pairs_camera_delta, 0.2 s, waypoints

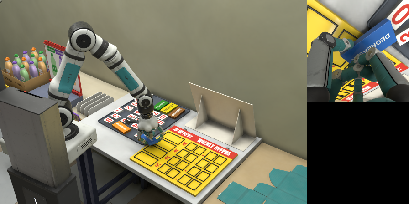R -17 185 1840, 10 81 58, 83 -39 40, 59, tips 0 -25 144, -14 4 118, 27 34 146, -24 35 146, 20 7 92. Base. Camera 1173, -4 -85 -52

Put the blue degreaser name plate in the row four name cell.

position x=+2 y=+51 z=-76 rotation rx=-1.0 ry=-6.9 rz=-5.9 grip=-15 thumb thumb_x=+0 thumb_y=+11 thumb_z=-5 index index_x=-3 index_y=+1 index_z=-5 middle middle_x=-1 middle_y=-19 middle_z=-4 ring ring_x=+0 ring_y=-23 ring_z=-5 little little_x=+0 little_y=-1 little_z=+2 | base forward=+0 left=-1 turn_left=+0.0
